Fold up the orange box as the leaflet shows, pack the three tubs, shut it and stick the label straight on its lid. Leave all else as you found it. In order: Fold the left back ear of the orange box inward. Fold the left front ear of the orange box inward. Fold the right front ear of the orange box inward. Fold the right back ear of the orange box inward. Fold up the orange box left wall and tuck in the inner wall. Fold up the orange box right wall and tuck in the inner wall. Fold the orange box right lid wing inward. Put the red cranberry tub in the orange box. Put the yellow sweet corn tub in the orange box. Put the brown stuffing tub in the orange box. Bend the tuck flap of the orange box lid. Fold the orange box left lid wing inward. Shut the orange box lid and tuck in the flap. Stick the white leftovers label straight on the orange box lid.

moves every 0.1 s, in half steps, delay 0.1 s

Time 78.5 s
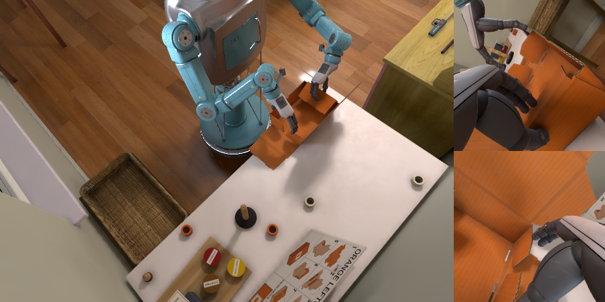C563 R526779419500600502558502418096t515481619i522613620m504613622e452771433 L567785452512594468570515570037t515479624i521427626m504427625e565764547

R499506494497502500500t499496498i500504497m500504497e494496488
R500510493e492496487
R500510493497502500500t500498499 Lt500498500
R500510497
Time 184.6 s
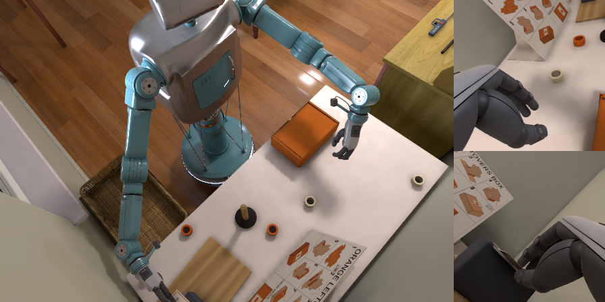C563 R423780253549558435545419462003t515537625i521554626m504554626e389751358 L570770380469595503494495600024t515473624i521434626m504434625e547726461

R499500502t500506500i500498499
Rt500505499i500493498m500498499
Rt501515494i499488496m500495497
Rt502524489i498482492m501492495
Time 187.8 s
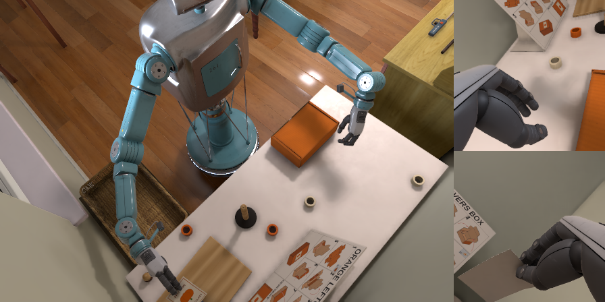C563 R439743267549558435544419461000t516541623i523550626m505551625e390738378 L579770399469595503496495600024t515473624i521434626m504434625e558726483

B484554495
B486547496
B488538497
B492526498
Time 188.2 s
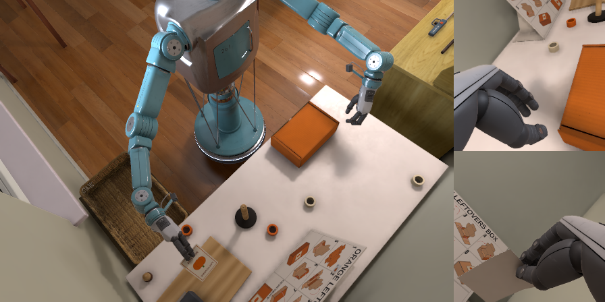C563 R447742288548558434544419461000t516541623i523550626m505551625e399738399 L589770418469595504497495600024t515473624i521434626m504434625e569726502

B496512499
hold
hold
hold
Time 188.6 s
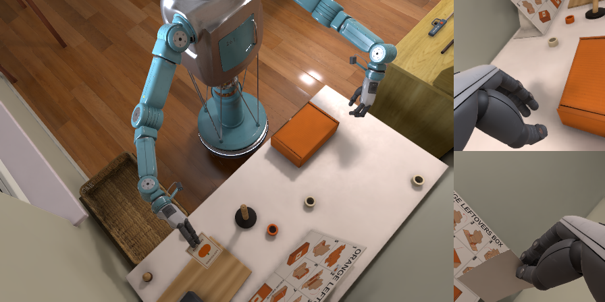C563 R448743292547558434544419460000t516541623i523550626m505551625e400738401 L591770422469595504497495600024t515473624i521434626m504434625e570726504

hold
hold
hold
hold
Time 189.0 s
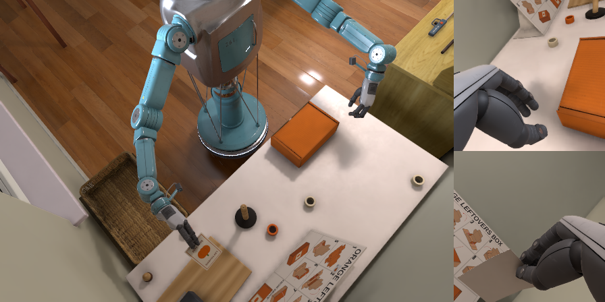C563 R448743292548558434544419461000t516541623i523550626m505551625e400738401 L591770422469595504497495600024t515473624i521434626m504434625e570726504

hold
R529490519
R561482538498502499500
R585482550
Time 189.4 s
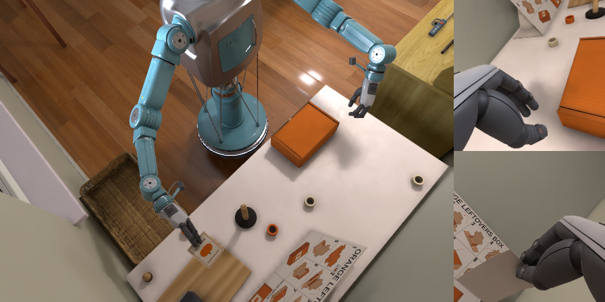C563 R454741296547558433543419461000t516541623i523550626m505551625e396738403 L591770422469595504497495600024t515473624i521434626m504434625e570726504

R594486555497502498500
R600490557e477444488
R602494558498500496500e495444479
R600500554e514460478
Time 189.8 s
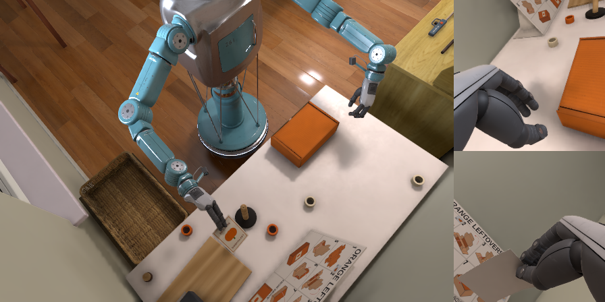C563 R475738308547556432541418461000t516541623i523550626m505551625e392729401 L591770422469595504497495600024t515473624i521434626m504434625e570726504

R602500558498502499500e528484479
R596504571e528500486
R589506585498502499500e526514492
R580506594e528524496
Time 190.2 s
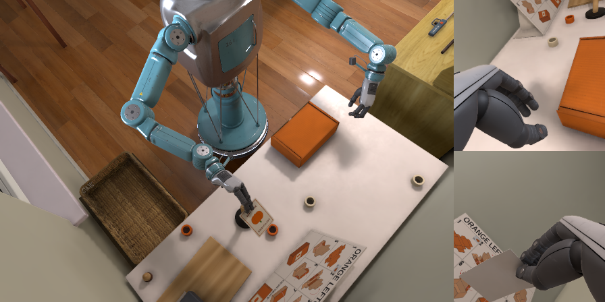C563 R497739325547554430540416462000t516541623i523550626m505551625e397728398 L591770422469595504497495600024t515473624i521434626m504434625e570726504

R575510600497502498500e532530497
R567514604e533534499
R559518608497502498500e535546506
R551522612498502496500e536554512
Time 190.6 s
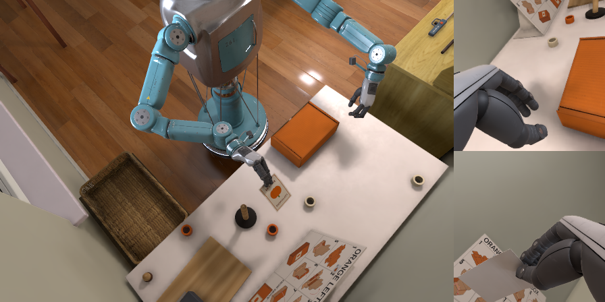C563 R509741345547552429538415463000t516541623i523550626m505551625e404735398 L591770422469595504497495600024t515473624i521434626m504434625e570726504

R546524613498502496500
R544526615497502498500t505522490i496481491m500490494
R544526615
R543524617497502498500
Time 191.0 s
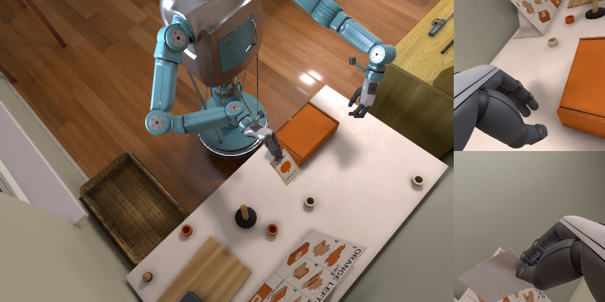C563 R518746369547550427536414464000t516541624i522550626m505551625e414748402 L591770422469595504497495600024t515473624i521434626m504434625e570726504

R543524617497504498500 L498500499
R544526615 L486500489498510493500
R544526615498502499500 L469502477493520485500
R540526607498502496500 L460502470493524482500
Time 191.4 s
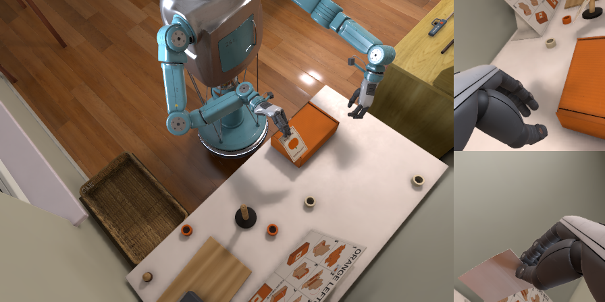C563 R528752397546548425533413464000t516541624i522550626m505551625e428761412 L587770419476597504506498600024t515473624i521434626m504434625e569727503

R539526596e565540550 L458502469493526482500
R536526579498502499500e555528543 L459500467490526483500
R531526563 L461502469490526483500
R521532545 L460502470493524482500
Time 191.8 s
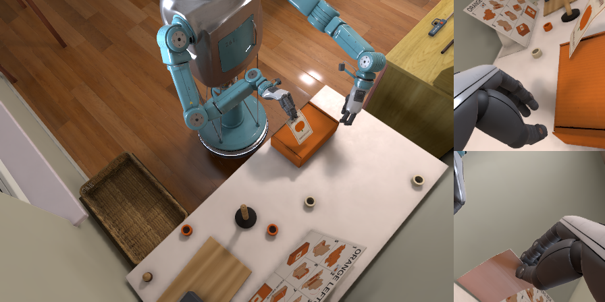C563 R534757411545546424532412465000t516541624i522550626m505551625e440768422 L580770413487599502523501597024t515473624i521434626m504434625e565727499

R513538530500500500500 L458502469493524482500
R508544513 L460502470491526481500
R505548504 L460502470491526481500
R502550501 L460502470491526481500
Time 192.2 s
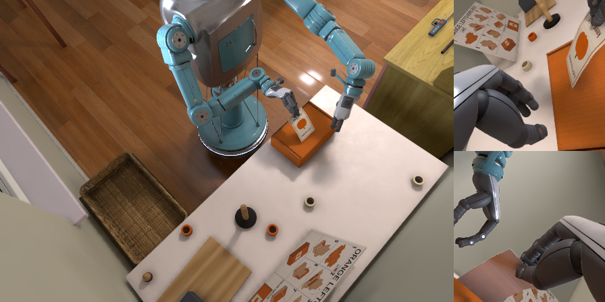C563 R536766415545546424531412465000t516541624i522550626m505551625e441771427 L572771406501600498540502591024t515473624i521434626m504434625e561727495

R500550500 L460502470493526482500
R498542499 L460502470492524484500e481486481
R500536500 L460502470490524483500e487484483
R500534500 L461502471491526481500e481484481
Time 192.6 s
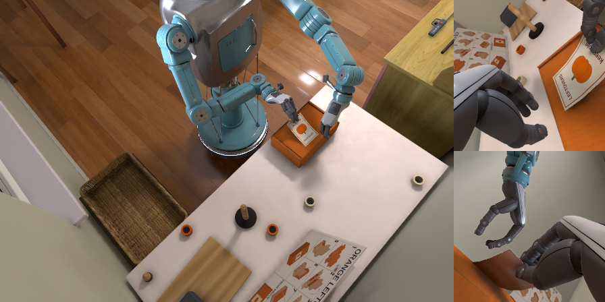C563 R536775415545546424531412465000t516541624i522550626m505551625e440772429 L564771400513599490557501582024t515473624i521434626m504434625e557725491

R500530500 L463502473493524482500e477486478
R500520500 L476502482496516489500e483490485
L490500493
hold
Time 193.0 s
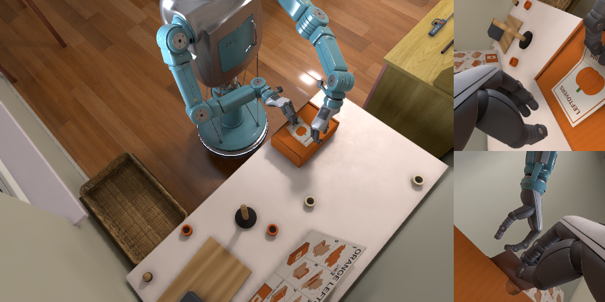C563 R536779416545546424532412465000t516541624i522550626m505551625e440773430 L559771395520597485566498575024t515473624i521434626m504434625e553723488

hold
hold
hold
R500500497
R498500496
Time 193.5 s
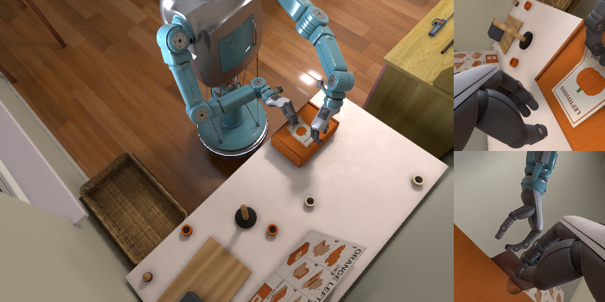C563 R536779415545547424532412465000t516541624i522550626m505551625e440773430 L559771395519597485566498575024t515473624i521434626m504434625e553723488

hold
hold
hold
R500500497500498500500 L489508504504488508500
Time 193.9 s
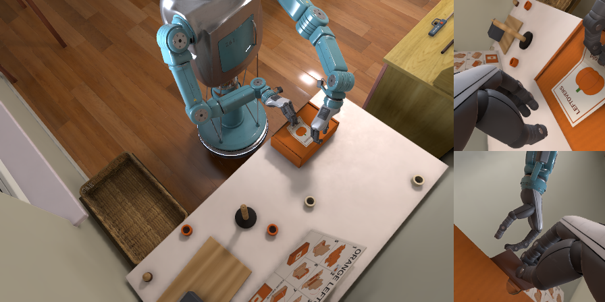C563 R536779415545547424532412465000t516541624i522550626m505551625e439773429 L559771395519597485566498575024t515473624i521434626m504434625e553723488

R498500496500496500500 L478516506511474516500e510500507
R496500495498494499500 L471520509515468521500e511494506
L471518509514470518500e509494504
R497500498500498500500 L476528509509482512500e507502508
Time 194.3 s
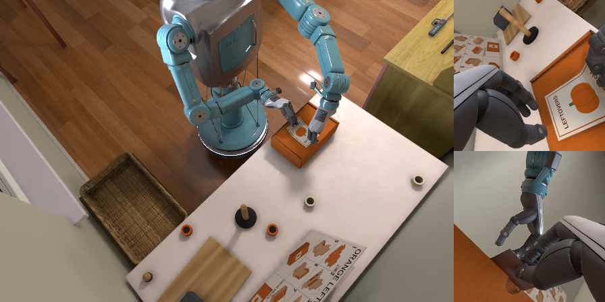C563 R535779414548546425532412467000t516541624i522550626m505551625e438772428 L553776398508600498548498587024t515473624i521434626m504434625e555723489

L484536508e507508508
R500500500 L491532506e504510505
L496522502e499510502
L500516500e493508500
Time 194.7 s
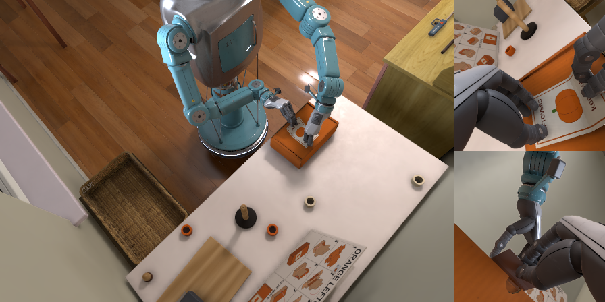C563 R535779414548546425533412466000t516541624i522550626m505551625e437772427 L551781399507600498548498588024t515473624i521435625m504434625e556724490

Rt503517493i497485493m500493496 L500518500500500500500i500499500
Rt501506498i499495498m500497499 L502518501
Rt500499500i500501500m500501500
Rt500499500m500501500 Li500497501
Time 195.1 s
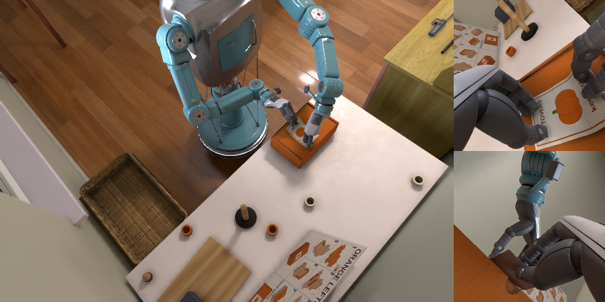C563 R535779415548546425533412466000t516540624i523551626m505552625e437772428 L551781398506600497547499588024t515473624i521436625m504434625e555724490

Rt500498500i500502501m500502500 Lt500499500i500496501
Rt500498500m500502500
Rt500494500i499506500m500506500
Rt500491500i499512500m500507500 Li500495501
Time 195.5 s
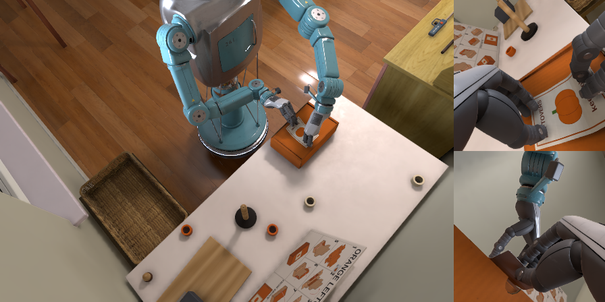C563 R535779415548546425533412466002t516537624i522554626m505555625e437772428 L551781398506600497547499588024t515473624i521436625m504434625e555724490

Rt499490500m500506500
Rt499492500i499504499m499504500 Li501495502
Rt499494500 Li501494502
Rt499495501
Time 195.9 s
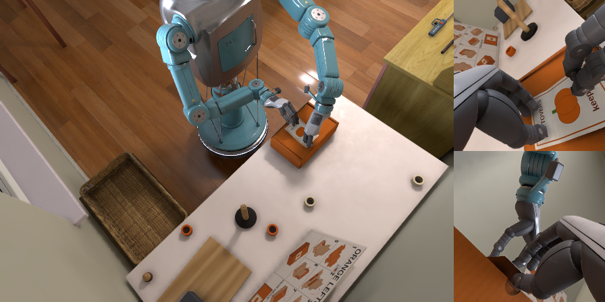C563 R535779414548546425532412466017t516530623i521562625m504561625e438772427 L551781398506600497547499588023t515473624i521436625m504434625e555724490

Rt499495501 Lt500499500
R496504502 Li500493502
R494504505t499495501
R491504508
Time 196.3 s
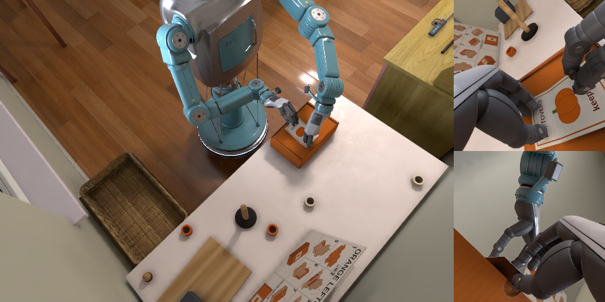C563 R535778415548546425532411466018t516529624i521561625m504561625e437772428 L551781398506600497547500588023t515473625i521436625m504434625e555724490

R490504510t498496501e495500496 Li500492502
R489504512t497496501
R487502515 Li500491502
R483502520
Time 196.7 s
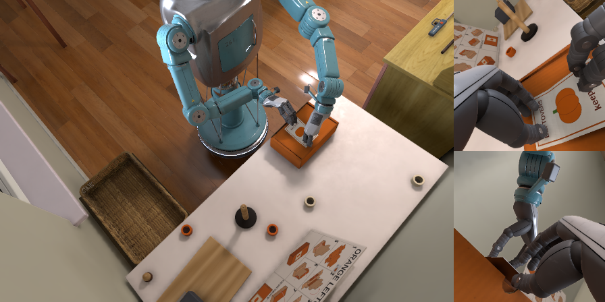C563 R533778417548546425532412466019t514528625i521561625m504561625e436772427 L551781398506600497548500588023t515472625i521435625m504434625e556725490

R479502525502498501500t498497500 Li500491502
R477508528505498506500t499498500 Li500491502
R475512534512498511500 Lt500501500
R477522535513500512500 Li500490502
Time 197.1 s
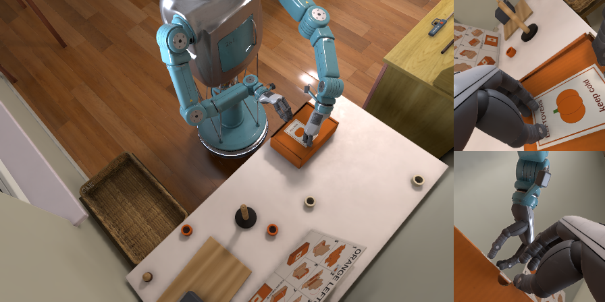C563 R527780424546552428537415462019t513527625i521561625m504561625e433774429 L551781399506600497548500588023t515472625i521435626m504434625e556725490

R485530524510500510500t501501500
R494544511t502505500
R502550501e501502506
R508542493502500501500 Li501490501
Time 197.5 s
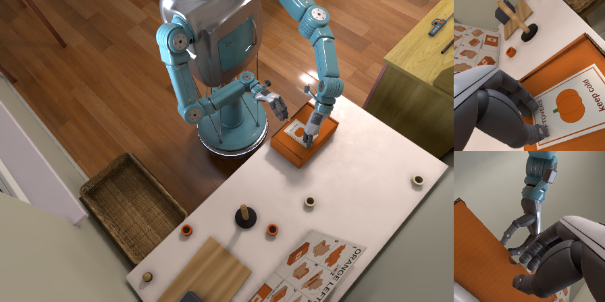C563 R526789426545556430540418460016t515531625i521561625m504561625e431775432 L551781399506600497548500588024t515473625i521434626m504434625e556725490

R510524487
R507510490
R504504495 L502518501
hold
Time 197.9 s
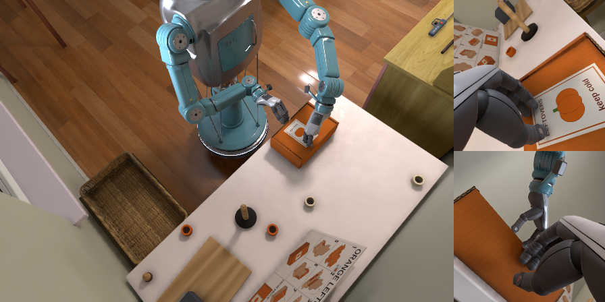C563 R527791425544556430540418459015t515532625i521561625m504561625e432775432 L551781399506600497547500588024t515473624i521433625m504434625e556725490

hold
Li500491502
R499500494 L499516502
R494500491500498500500 L494514505502496497500
R494500491500496500500 L487514510501498498500i500491502
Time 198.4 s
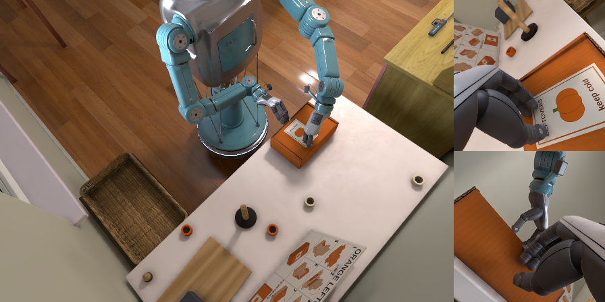C563 R527791424545556431540418459015t515532625i521561625m504561625e431775431 L551781399507600497546499589025t515473624i521433625m504434625e557725491

L480514517503504500500
L476514522503508500500i501493502
L478514523504508498500i501496501
L478514523504510498500i501499500
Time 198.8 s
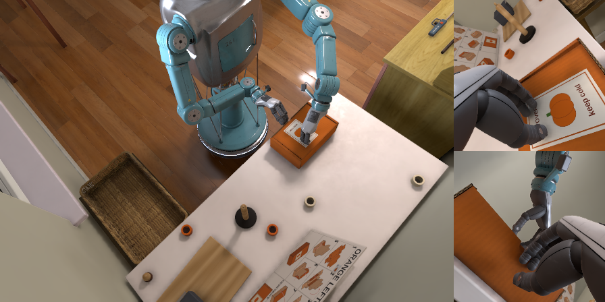C563 R526791424546556431541418460014t515532625i521561625m504561625e431774431 L547781402506600496549500587028t515473624i520427627m504434625e561726494

Ri500501501 L478516523504510498500i502501500
L478514523503510500500i502503500
L478514526504508501500i502504500
L478514526506508499500i501505499
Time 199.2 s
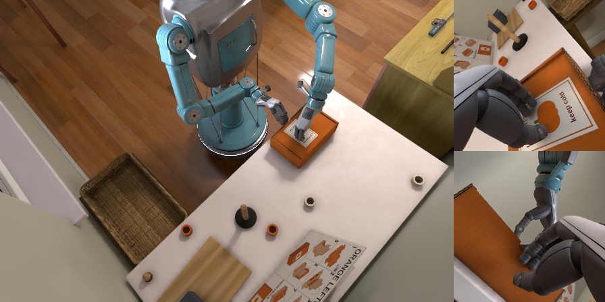C563 R526791424546556431541418460014t515532625i521560626m504561625e431774431 L543781406506600496554500584027t515473624i521428627m504434625e564727497

L479514525504508498500i501505499e510500510
L479514525504510498500
Ri500502500 L481512526504510498500i500503500
L481512523504508498500i500502500
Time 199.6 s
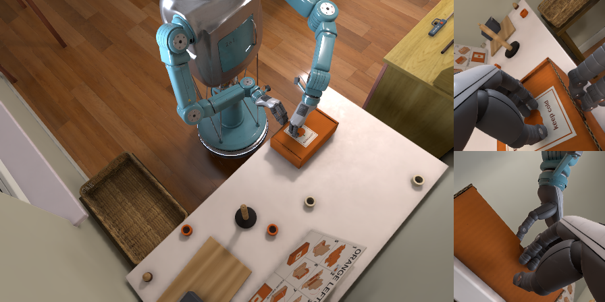C563 R526791424546556431541418460014t515532625i521560626m504561625e431774431 L538782410506600496558500581025t515473624i522434625m504434625e566727500

R501502498 L481512523501508498500
Ri501502500 L485512521
L493512512503504500500i501498501
Ri501502501 Lt501500500
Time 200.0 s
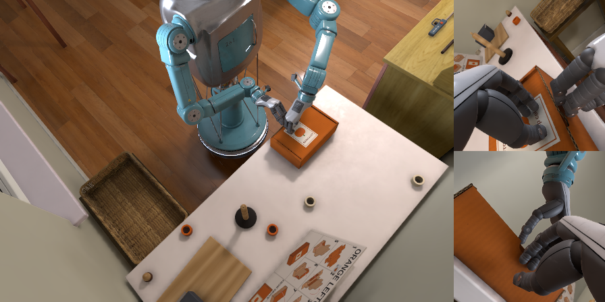C563 R526791424546556431541418460015t515532625i521561625m504561625e431774431 L535782414506600496561500579023t514473624i521436625m504434625e567727502

Ri500502501 Li500497501
hold
R498500499 L500508503i500496501
R489498504 L500488503
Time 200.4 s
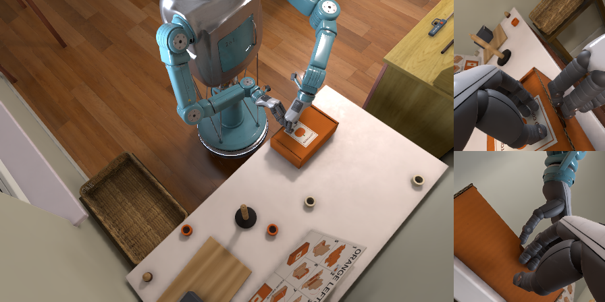C563 R526791424546556431541418460015t515532625i521562626m504561625e430774431 L535782414506600497562499579023t515472624i521435625m504434625e567727502

R477496508t500498499i500505500m500502500 L503466502t500503500i501493501m500497500
R464490498508494503500t500492500i500508500m500508501 L512452507t500508500i500490500m500492500
R457486483514488508500t500487500i500512500m500513500 L524454518t500513500i500488499m500487500
R455484474516486509500t500485500i500514500m500515500 L539464529t500515500i500487499m500485500
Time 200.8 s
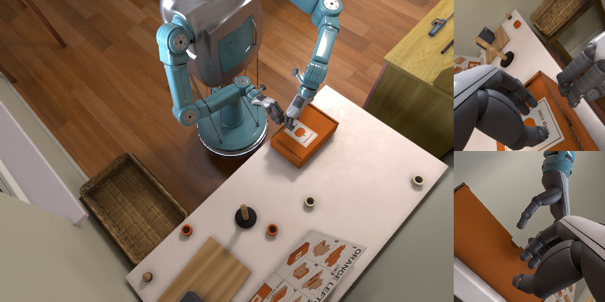C563 R520789423547561436545421458030t515525625i521570626m504569626e423772427 L537774416506600497562499579039t515480624i521425626m504426625e570723504

R456482472516486509500 L551470535i500491500e534480538
R457482473517486510500 L556474539e535482543
R456482472517486510500i500501500 L556476542e531486545
R456484472517486507500 L555474540e528488546
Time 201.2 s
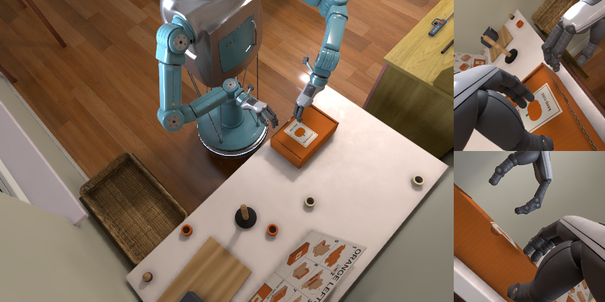C563 R509785417548573451556432454050t515515624i521579626m504579625e410763417 L550767425506600497562499579059t515490624i521416626m504416625e577720513

R456484472517486507500 L555474540
R457484473516486509500 L556476539
R460484473516488509500 L553476536
R475490484511492506500 L532484524
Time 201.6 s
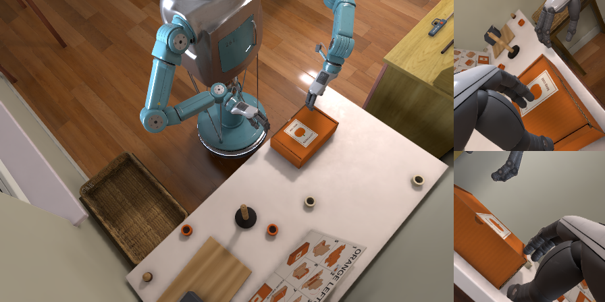C563 R502783412548580463564440452050t515515624i521579626m504579625e398749409 L560763433506600497562499578060t515490624i521416626m504416625e582718522

L513494510
R498500499
hold
hold
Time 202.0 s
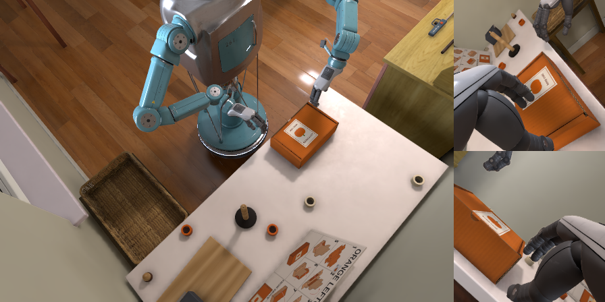C563 R500782412548581465565441452050t515515624i521579626m504579625e396746408 L561762434506600497562498578060t515490624i521416626m504416625e583718523

hold
hold
L500502497
hold
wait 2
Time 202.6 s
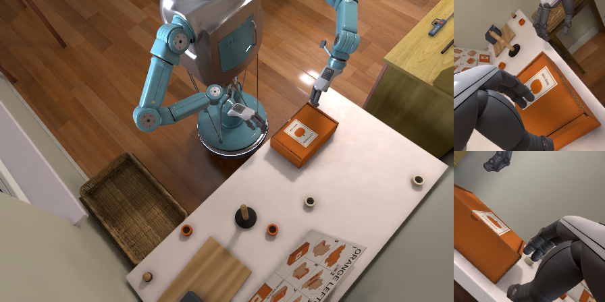C563 R500782412547581465565441452050t515515624i521579626m504579625e396746408 L561762433506600497562498578060t515490624i521416626m504416625e582718523

hold
hold
hold
hold
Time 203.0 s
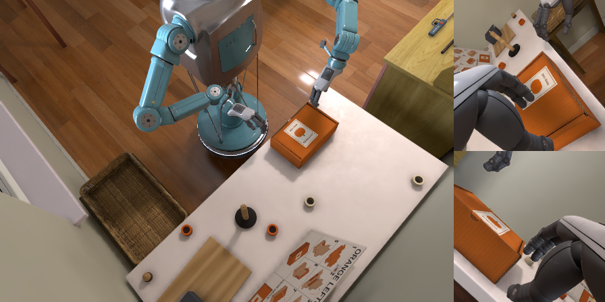C563 R500782412547581465565441452050t515515624i521579626m504579625e396746408 L561762433506600497562498578060t515490624i521416626m504416625e582718523

hold
hold
hold
hold
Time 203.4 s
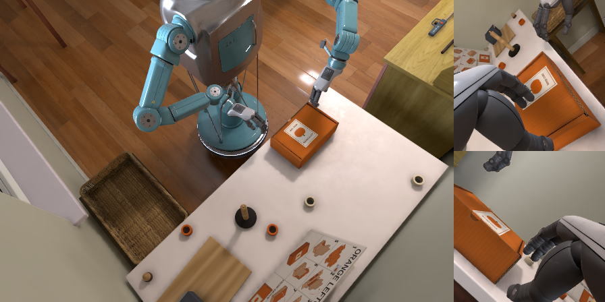C563 R500782412547581465565441452050t515515624i521579626m504579625e396746408 L561762433506600497562498578060t515490624i521416626m504416625e582718523

done
